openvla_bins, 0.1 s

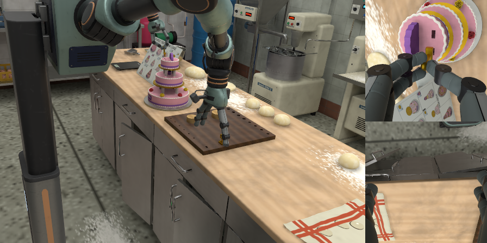R 90 29 1061, -6 91 41, -48 -39 79, 126, tips 0 -75 146, 12 74 147, -12 74 147. L -106 -406 1869, 30 87 40, -94 33 -1, 0, tips 0 8 145, 12 -7 146, -12 -7 146. Base. Camera 727, 6 -91 -41

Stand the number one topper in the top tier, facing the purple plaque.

128 128 128 128 128 128 255 128 128 128 128 128 128 128 128 128 128 129 129 128 128 128 0 128 128 128 128 128 128 128 128 128 128 128 128
